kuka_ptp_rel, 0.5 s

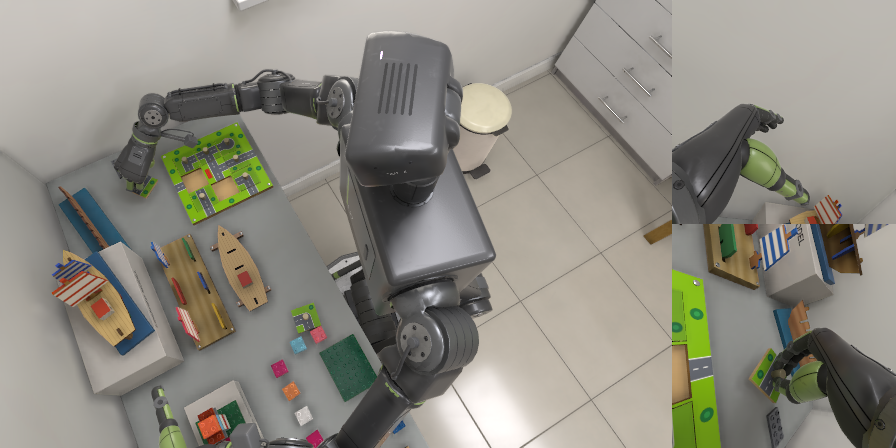R joints 30 45 -18 72 74 -58 -74, 574 -396 75, 35 -18 -92, 51 86 2, 7, tips 15 36 124, 24 59 125, 7 59 125, -10 42 56, -22 42 51. L joints 40 28 13 133 45 -85 75, 486 230 511, 59 -76 -28, -81 -53 -26, 96, tips 15 12 123, 21 -106 124, 4 -106 125, -13 -107 122, -28 -104 102. Torso joints 465. Base. Camera 217 274 1136, -10 -37 -93, -97 25 0

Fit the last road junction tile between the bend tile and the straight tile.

R: PTP_REL {A1 -4.11, A2 4.13, A3 3.36, A4 0.34, A5 14.61, A6 -11.35, A7 -22.24}
R: GRIP(0.0)
L: PTP_REL {A1 0.00, A2 -0.02, A3 -0.02, A4 -0.05, A5 -0.02, A6 0.03, A7 -0.03}
